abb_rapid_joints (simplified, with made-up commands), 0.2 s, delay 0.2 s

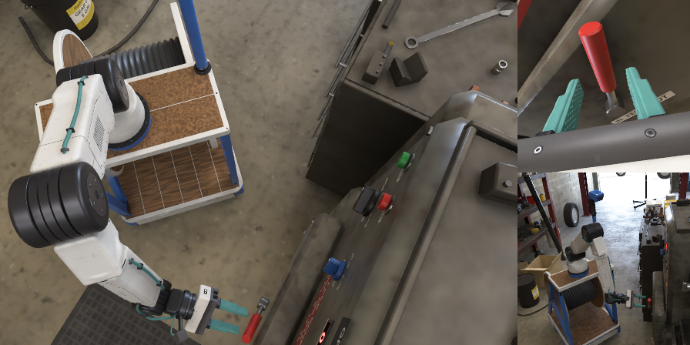R joints 1 48 119 -62 -67 49, 838 141 809, 53 80 -28, 58 -58 -58, 50. Camera 787 211 1862, -28 8 -96, 29 96 0
MoveAbsJ [0.9,47.6,119.1,-61.8,-67.1,49.2], v10, fine, tool0;
g_MoveTo 49.9;

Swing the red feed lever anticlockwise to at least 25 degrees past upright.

MoveAbsJ [-1.7,48.5,115.4,-60.2,-64.9,51.1], v80, fine, tool0;
g_MoveTo 9.9;
